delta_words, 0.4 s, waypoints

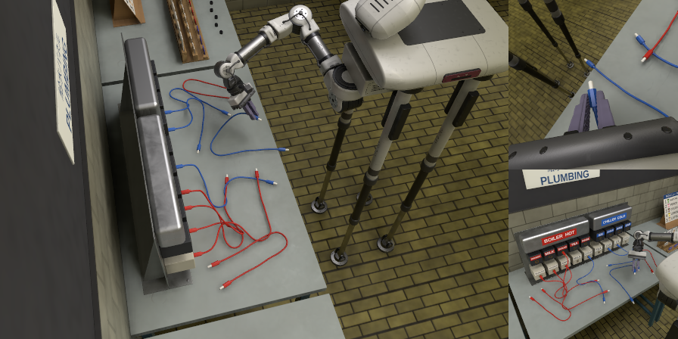R 40 1507 1317, 53 78 -33, -52 -1 -86, 12. Base. Camera 1640, 2 82 57, 100 -3 0

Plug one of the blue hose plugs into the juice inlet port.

R left 43 up 2 away 38 cw 30 close 12 B500500500
